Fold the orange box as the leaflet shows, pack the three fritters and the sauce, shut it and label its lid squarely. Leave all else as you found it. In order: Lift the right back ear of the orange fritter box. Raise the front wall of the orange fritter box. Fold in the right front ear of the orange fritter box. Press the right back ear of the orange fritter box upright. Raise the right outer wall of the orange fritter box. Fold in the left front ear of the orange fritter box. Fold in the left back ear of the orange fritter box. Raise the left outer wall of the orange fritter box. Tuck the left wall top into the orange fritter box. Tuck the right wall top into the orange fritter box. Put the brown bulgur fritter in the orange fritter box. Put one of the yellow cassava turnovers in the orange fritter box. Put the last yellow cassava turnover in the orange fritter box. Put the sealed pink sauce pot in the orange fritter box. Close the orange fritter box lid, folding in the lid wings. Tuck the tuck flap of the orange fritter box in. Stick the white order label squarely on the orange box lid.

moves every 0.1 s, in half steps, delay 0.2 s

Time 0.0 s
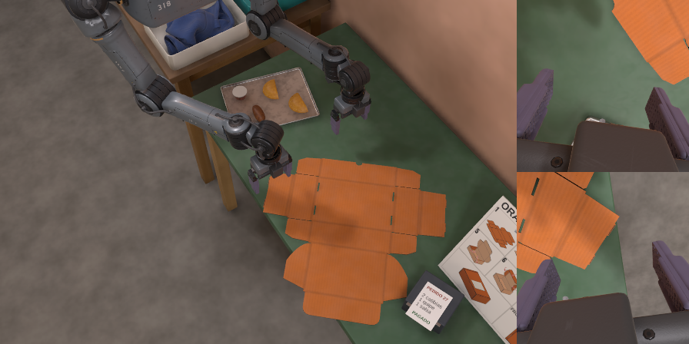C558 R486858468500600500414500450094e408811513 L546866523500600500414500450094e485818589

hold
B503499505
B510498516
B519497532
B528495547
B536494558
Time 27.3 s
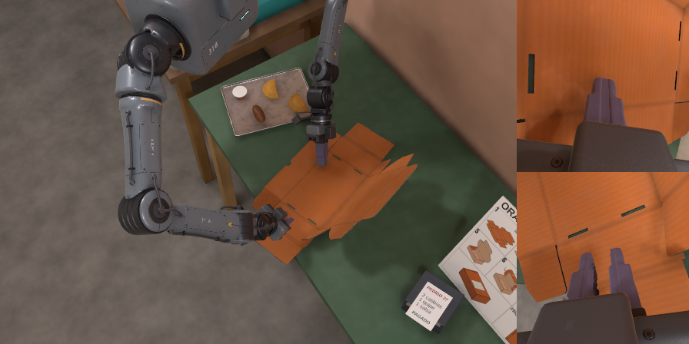C558 R495887455538579549563516424012e421776402 L526897504499573432436447444000e543800611

R483518588474492519497e570526519 L513504448535508508500
R491518585474492517497 L513502448535508508500
R489520586474492517500 L509504453535506506500
R489520586472492519500 L506508463527506505500
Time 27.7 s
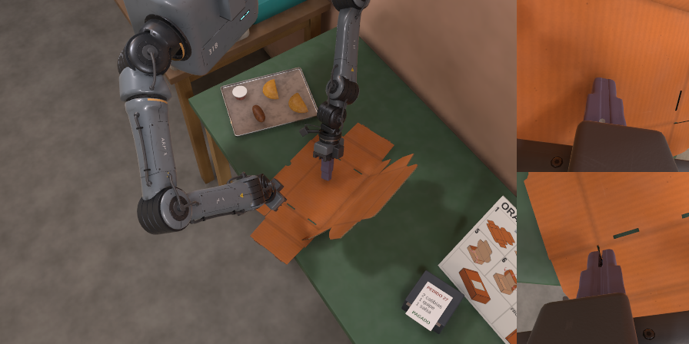C558 R490890476522592531567509426000e435782407 L529898490490590457435461435000e550801587

R489520586472492519500 L504512477517504504500
R489518590474490517500 L503516494510502501500
R487518584476492517500 L500516500
R491514567479494514500e572538597 L498514500500500500500
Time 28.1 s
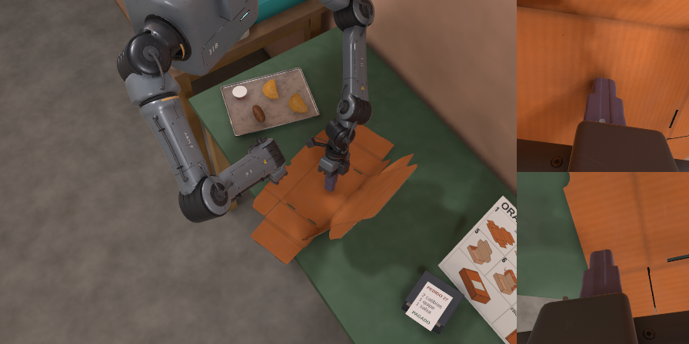C558 R487894495508599512571503430000e455793423 L530901485487595470434469431000e549801572

R495508547483496512500 L498518500
R496504523
hold
hold
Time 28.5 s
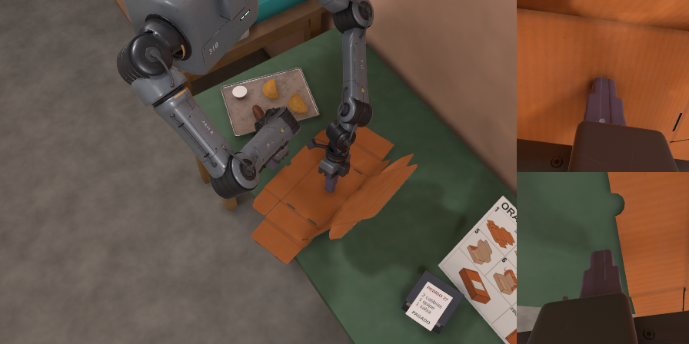C558 R486896507500600500573500432000e466799439 L530901485486595470434469432000e549802572

R498500498
R498504498500498500500
R501520490500496500500
R505536485500494500500
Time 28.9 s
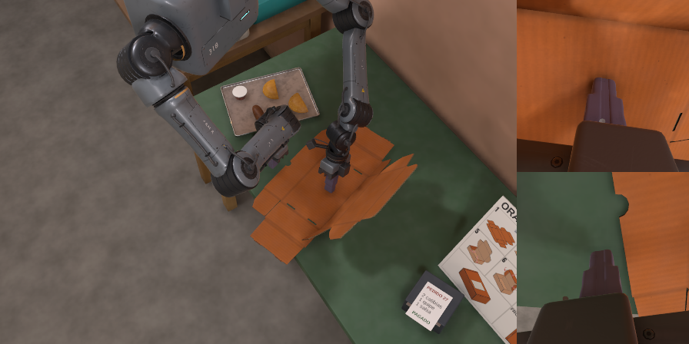C558 R486896507500600500573500432000e466799439 L530901485486595471434469431000e549802572

R505530487
R505516491
R507506491
R509500489
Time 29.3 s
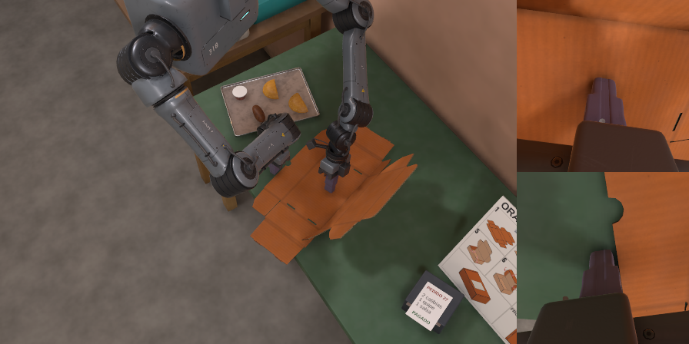C558 R488903504500600500575500434000e466800439 L530901485486595471434469431000e549802572

R511498489
R507496491
R507490491495500494500
R509484493493500489500 L496516502
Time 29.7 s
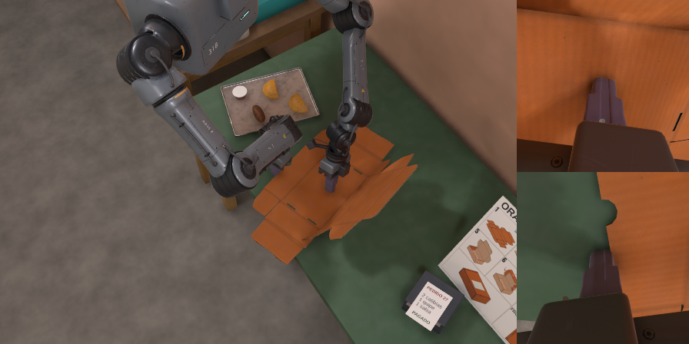C558 R488902503499600501575501434000e466800439 L530901485486595471434469431000e549801572

R509480493496500482500
R511478493501500476500
R513474491503500472500e487476457
R515470488505500469500e489468455
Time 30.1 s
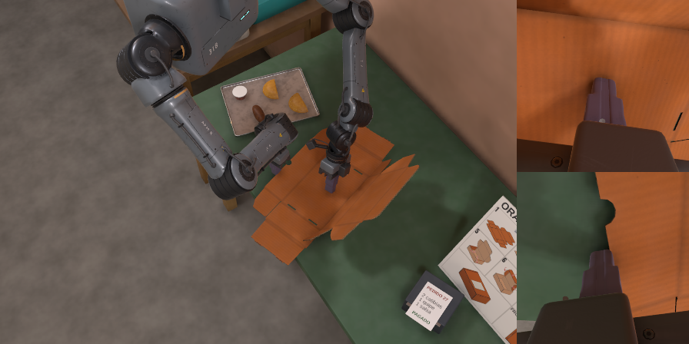C558 R489900503508600499575493434000e465799437 L530901484487595470434469431000e549802572

R517468488507500469500e491462453
R517470486509500469500
R519470486511500467500e500458462
R520470484513500467500e499464468
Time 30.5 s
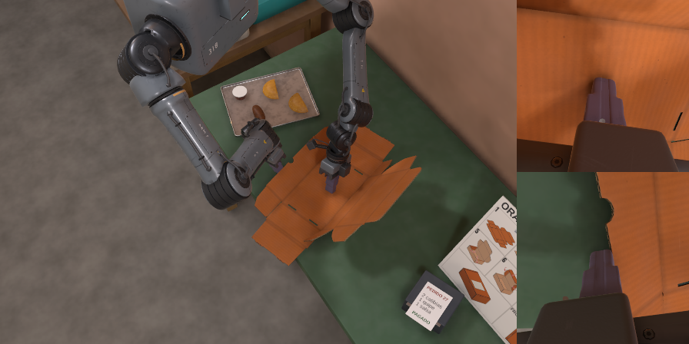C558 R491893501532595505572479434000e462791426 L531901484487594470434469431000e549801572

R522472480515500472500e491472471
R526476475514500478500e479482470
R527484473509500487500e469492473
R529492471e465498477
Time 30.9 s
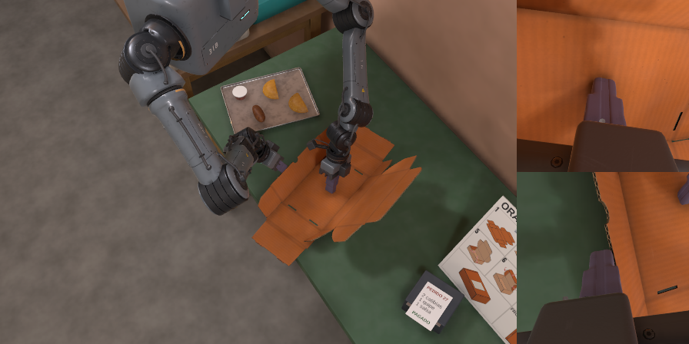C558 R496888497550585515568472432000e460785419 L531901484487594470434469431000e549801572

R533500468e466502481
R535506466e468506487
R533508468e469508491
R531512471e471512495
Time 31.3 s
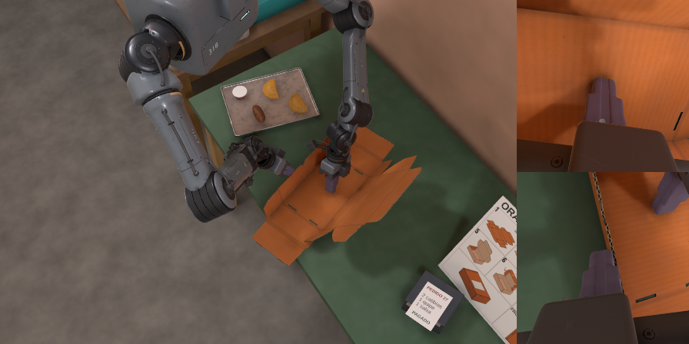C558 R501887492552584516567472432000e454785415 L531901484487594470434469431000e549801572

R527518473e474516499
R524522475e478518502
R516522480e488514505
R510520485
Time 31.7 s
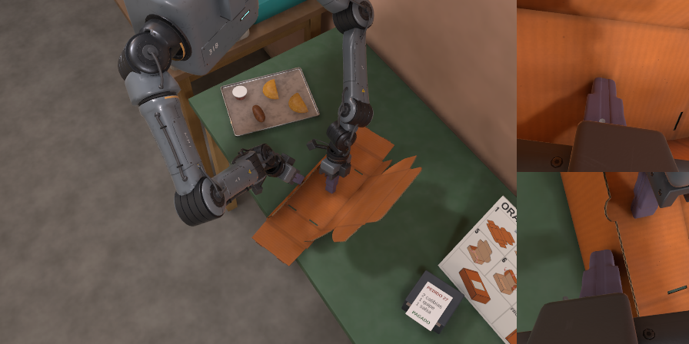C558 R508889487552584516567472432000e448787414 L531901484487595470434469431000e549801572

R505514491
hold
hold
hold
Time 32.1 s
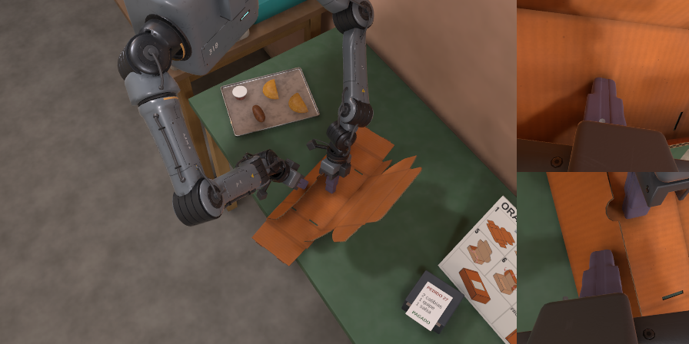C558 R510892485552584516567472432000e447789415 L531901484487595470434469431000e549801572

R498506496500500500500
hold
hold
hold
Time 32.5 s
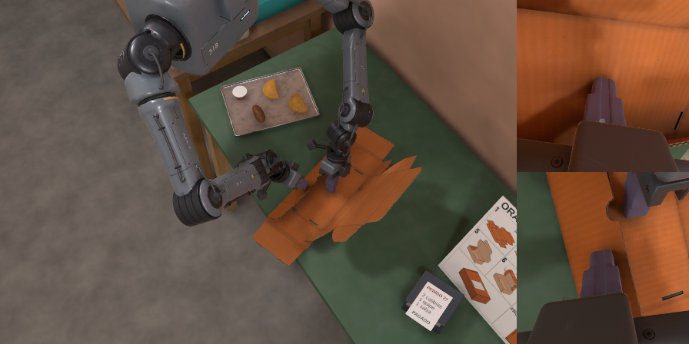C558 R510892484552584516567471432000e447789415 L531901484487594470434469431000e549801572

hold
R496502498
R487494507
R477484514
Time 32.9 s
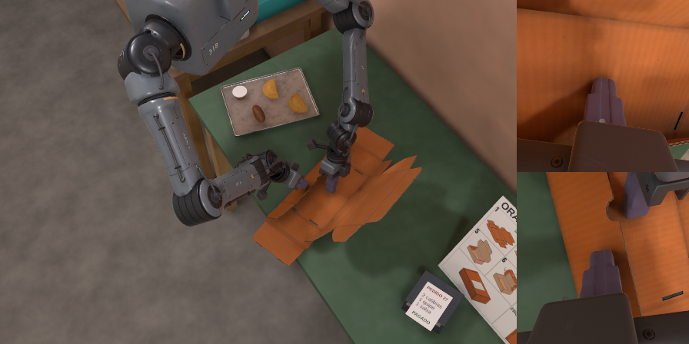C558 R510892485552584516567471432000e447789415 L531901484487594470434469431000e549801572

R466480526
R461482530e480510500
R457488535e470520505
R455496533500502500500e473522509
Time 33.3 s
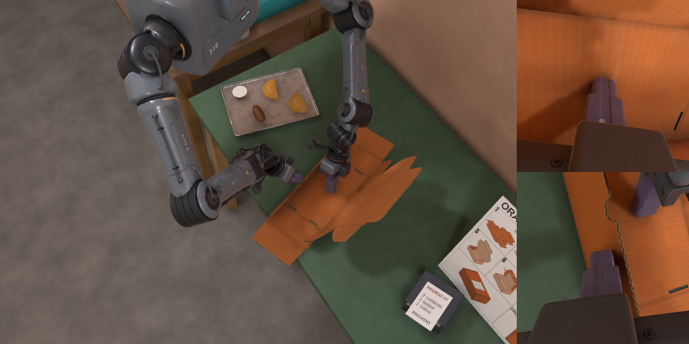C558 R504888489552584516567471432000e444789414 L531901484487595470434469431000e549802572

R454502517507512505500
R454508499513522509500
R453512489515526510500
R452512487517526510500
